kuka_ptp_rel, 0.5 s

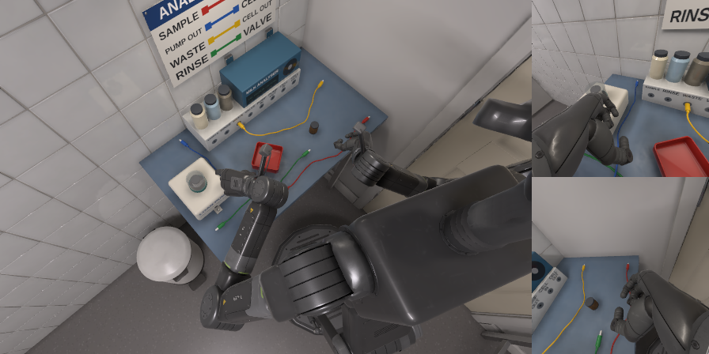R joints 13 13 -56 130 -34 -115 132, 361 -81 130, 64 30 -71, 25 -95 -17, 9, tips 17 30 106, 18 64 107, 6 44 74, -10 40 66, -22 39 60. L joints -1 36 -25 136 -10 -97 108, 376 261 106, 45 -22 -87, -44 -90 0, 25, tips 17 -19 107, 17 -75 108, 6 -44 75, -10 -40 67, -22 -39 60. Torso joints 370. Base. Camera 12 317 958, 35 -14 -93, -36 -93 1

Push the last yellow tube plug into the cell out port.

R: PTP_REL {A1 0.03, A2 -0.08, A3 -0.09, A4 -0.03, A5 -0.09, A6 -0.07, A7 -0.01}
R: GRIP(9.5)
L: PTP_REL {A1 -0.10, A2 0.08, A3 0.10, A4 0.03, A5 0.07, A6 0.10, A7 0.04}
L: GRIP(24.9)
SET_base({forward 8.2, left -39.8, turn_left -16.96})
